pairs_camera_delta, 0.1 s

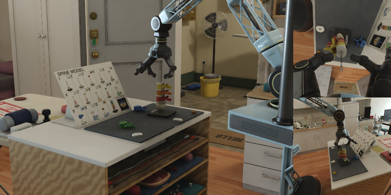R 69 -107 2223, -2 97 25, -89 -13 43, 44, tips 0 -35 159, 30 124 157, 0 33 162, -30 125 157. Base. Camera 638, 0 -97 -24

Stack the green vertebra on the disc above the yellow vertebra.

grip=+70 thumb thumb_x=+0 thumb_y=-43 thumb_z=+19 index index_x=+0 index_y=+0 index_z=+0 middle middle_x=+0 middle_y=+42 middle_z=+18 ring ring_x=+0 ring_y=+0 ring_z=+0 | base forward=+0 left=+0 turn_left=+0.0
